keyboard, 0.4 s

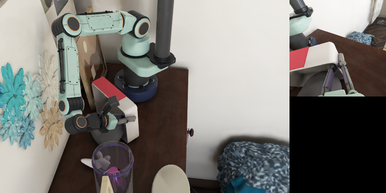R -33 738 722, 69 45 57, 64 0 -77, 2. Camera 866, 1 67 74, 100 -2 0

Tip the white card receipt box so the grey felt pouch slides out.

> x2
